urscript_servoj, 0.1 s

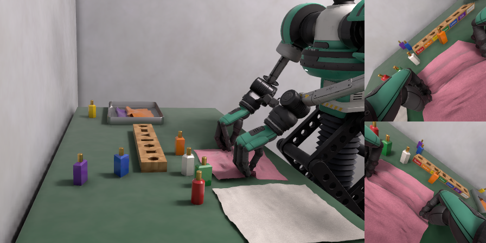R joints 25 19 -61 114 -5 -86 66, 389 32 16, 2 8 -100, 100 -1 2, 0, tips 11 48 123, 22 47 125, 4 60 126, -13 47 122, -28 48 110. L joints 75 74 -108 125 22 -43 78, 406 223 16, 0 -7 -100, -99 11 -1, 0, tips 16 -33 124, 21 -46 124, 4 -44 122, -13 -47 122, -28 -49 109. Torso joints 289. Base. Camera 765 1078 370, -19 -95 -24, -98 19 5
servoj([0.4327, 0.3323, -1.0728, 1.9824, -0.0943, -1.4931, 1.1578]) # right
rq_move(255) # right
set_thumb([0.011, 0.048, 0.123]) # right
set_index([0.022, 0.047, 0.125]) # right
set_middle([0.004, 0.060, 0.126]) # right
set_ring([-0.013, 0.047, 0.122]) # right
set_little([-0.028, 0.048, 0.110]) # right
servoj([1.3043, 1.2990, -1.8825, 2.1810, 0.3881, -0.7531, 1.3531]) # left
rq_move(255) # left
set_thumb([0.016, -0.033, 0.124]) # left
set_index([0.021, -0.046, 0.124]) # left
set_middle([0.004, -0.044, 0.122]) # left
set_ring([-0.013, -0.047, 0.122]) # left
set_little([-0.028, -0.049, 0.109]) # left
set_torso([0.289])
set_base([0.000, 0.000, 0.0000])

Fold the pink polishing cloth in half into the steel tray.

servoj([0.4355, 0.3288, -1.0684, 1.9909, -0.0861, -1.5075, 1.1522]) # right
set_thumb([0.015, 0.047, 0.124]) # right
set_index([0.021, 0.047, 0.125]) # right
set_middle([0.004, 0.055, 0.126]) # right
set_little([-0.027, 0.048, 0.110]) # right
servoj([1.3022, 1.2973, -1.8831, 2.1784, 0.3849, -0.7513, 1.3557]) # left
set_thumb([0.020, -0.072, 0.104]) # left
set_index([0.018, -0.026, 0.114]) # left
set_middle([0.005, -0.041, 0.120]) # left
set_little([-0.028, -0.050, 0.109]) # left
set_base([0.000, 0.000, 0.0001])
